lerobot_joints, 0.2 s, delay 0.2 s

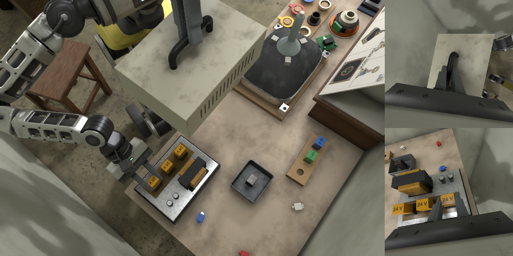R joints 46 73 -56 126 -130 55 39, 466 -256 822, 65 20 -74, 30 -95 1, 27. L joints 131 -2 -65 61 -89 103 -9, 421 -77 1251, 54 -24 -81, -84 -26 -48, 12. Torso joints 288. Base. Camera 681 -221 1620, -33 16 -93, 55 83 -5
{"right_j1.pos": 45.9, "right_j2.pos": 73.3, "right_j3.pos": -55.6, "right_j4.pos": 126.2, "right_j5.pos": -130.3, "right_j6.pos": 55.3, "right_j7.pos": 39.5, "right_grip.pos": 24, "left_j1.pos": 131.4, "left_j2.pos": -1.5, "left_j3.pos": -65.4, "left_j4.pos": 61.4, "left_j5.pos": -88.6, "left_j6.pos": 102.8, "left_j7.pos": -9.1, "left_grip.pos": 11, "t1.pos": 287.5, "forward.pos": 0.0, "left.pos": 0.0, "turn_left.pos": 0.0}

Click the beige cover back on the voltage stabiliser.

{"right_j1.pos": 44.3, "right_j2.pos": 71.8, "right_j3.pos": -57.0, "right_j4.pos": 124.0, "right_j5.pos": -131.5, "right_j6.pos": 54.3, "right_j7.pos": 39.2, "right_grip.pos": 0, "left_j1.pos": 131.6, "left_j2.pos": -2.1, "left_j3.pos": -65.5, "left_j4.pos": 59.7, "left_j5.pos": -88.7, "left_j6.pos": 102.8, "left_j7.pos": -10.1, "left_grip.pos": 0, "t1.pos": 285.7, "forward.pos": 0.0, "left.pos": 0.1, "turn_left.pos": 0.0}
